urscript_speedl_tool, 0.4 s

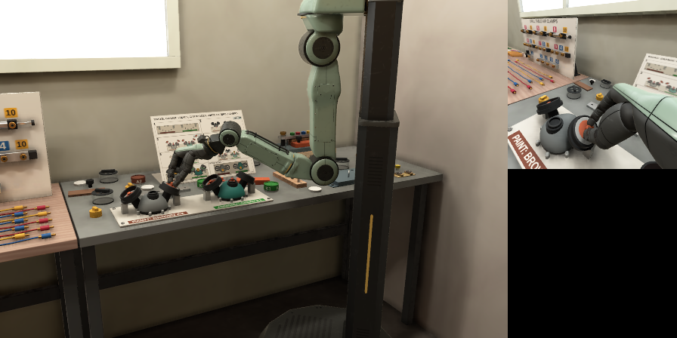R -277 478 1534, -44 87 -23, -70 -17 69, 0, tips 19 42 149, 21 69 151, 8 53 79, -13 50 71. Base. Camera 568, 0 27 96, 100 0 0

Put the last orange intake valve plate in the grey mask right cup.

speedl(in_tool([-0.002, 0.001, 0.035, 0.00, 0.00, 0.00]), a=5)
rq_move(255)
set_thumb([0.000, 0.000, 0.000])
set_index([0.000, 0.000, 0.000])
set_middle([0.000, 0.000, 0.000])
set_ring([0.000, 0.000, 0.000])
set_base([0.000, 0.000, 0.000])
